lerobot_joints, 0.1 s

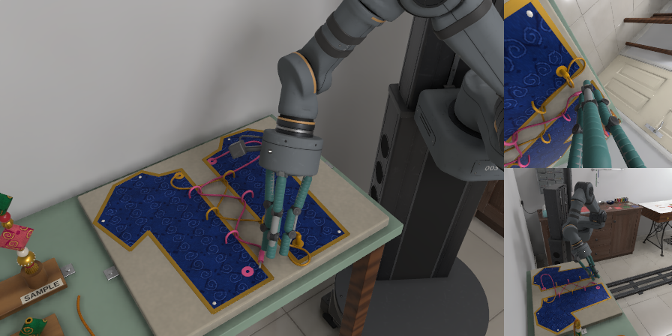R joints 10 97 36 110 38 52 70, 263 -426 38, 51 -19 -84, 70 65 28, 22. Torso joints 655. Base. Camera 801 -478 715, -74 2 -67, 5 100 -2
{"j1.pos": 9.6, "j2.pos": 97.3, "j3.pos": 36.5, "j4.pos": 109.6, "j5.pos": 37.8, "j6.pos": 51.8, "j7.pos": 69.7, "grip.pos": 17, "t1.pos": 654.6, "forward.pos": 0.0, "left.pos": 0.0, "turn_left.pos": 0.0}

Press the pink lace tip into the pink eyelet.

{"j1.pos": 9.3, "j2.pos": 106.4, "j3.pos": 40.8, "j4.pos": 111.4, "j5.pos": 44.3, "j6.pos": 61.8, "j7.pos": 49.5, "grip.pos": 17, "t1.pos": 654.7, "forward.pos": 0.1, "left.pos": 0.2, "turn_left.pos": 0.0}
